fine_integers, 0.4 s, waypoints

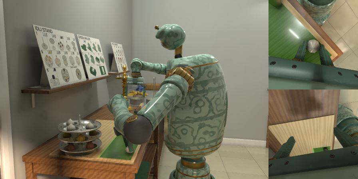R 384 -331 194, 0 17 -99, -100 -7 -1, 110. L 298 216 42, -21 -15 -97, -55 83 0, 35. Base. Camera 73 1203 448, 20 -97 -14, -98 -20 1
38364,-33072,19354,-22082,20474,1786,10971,29841,21602,4188,8370,-27650,1142,3461,0,0,0

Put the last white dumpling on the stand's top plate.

38369,-33099,19341,-22079,20472,1789,10970,31953,21193,10385,10994,-26795,1490,3460,-6,-3,-1
